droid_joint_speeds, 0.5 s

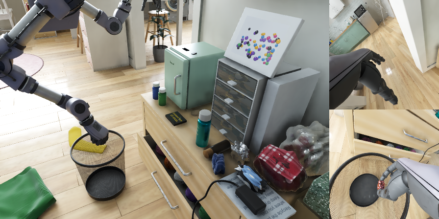R joints -59 -2 105 -22 -28 51, 30 -275 314, -20 19 -96, 80 -54 -27, 14, tips 15 26 125, 22 65 126, 5 45 64, -12 42 58, -27 39 52. L joints 45 -6 108 -7 -115 -2, 575 240 796, 0 0 -100, -100 0 0, 96, tips 15 12 123, 26 -105 124, 5 -106 125, -16 -106 122, -40 -102 103. Torso joints 292. Base. Camera -79 -1146 1043, 40 73 -55, 88 -48 0

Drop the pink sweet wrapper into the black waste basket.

[0.00, 0.00, -0.02, -0.01, 0.01, 0.01, 0.78, 0.000, -0.012, 0.000, 0.000, 0.013, 0.000, 0.000, -0.002, 0.006, 0.000, -0.001, 0.003, -0.001, -0.001, 0.003, 0.00, 0.00, 0.00, 0.00, 0.00, 0.00, 0.00, 0.000, 0.000, 0.000, 0.000, 0.000, 0.000, 0.000, 0.000, 0.000, 0.000, 0.000, 0.000, 0.000, 0.000, 0.000, 0.000, 0.000, 0.000, 0.000]
